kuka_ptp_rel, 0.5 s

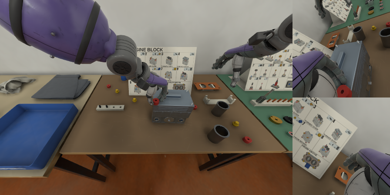R joints 139 73 -95 109 77 -71 39, 536 -319 1043, -1 0 -100, 100 0 -1, 96, tips 15 -20 119, 21 113 120, 4 114 121, -12 115 117. L joints 163 18 -135 116 96 -17 39, 457 -42 974, -3 -2 -100, -58 82 0, 30, tips 14 -24 124, 24 -68 125, 7 -69 125, -10 -40 65. Torso joints 383. Base. Head 0 45. Camera 182 0 1265, 71 0 -71, 0 -100 0

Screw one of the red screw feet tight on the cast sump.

R: PTP_REL {A1 0.28, A2 0.07, A3 0.18, A4 -0.07, A5 0.22, A6 -0.22, A7 -0.20}
L: PTP_REL {A1 -9.11, A2 -0.90, A3 17.59, A4 4.44, A5 -22.31, A6 -42.59, A7 59.06}
L: GRIP(28.9)
L: SET_index({index_x 0.0, index_y -1.0, index_z 0.0})
L: SET_ring({ring_x 0.0, ring_y 0.0, ring_z 1.7})
SET_torso({t1 -2.0})
